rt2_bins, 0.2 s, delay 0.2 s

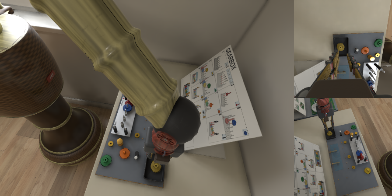R 715 -308 115, 0 0 -100, -100 7 0, 29. Base. Camera 661 -419 606, 0 57 -82, 99 8 6

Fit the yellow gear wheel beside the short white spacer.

0 111 169 129 128 128 128 151 128 128 128
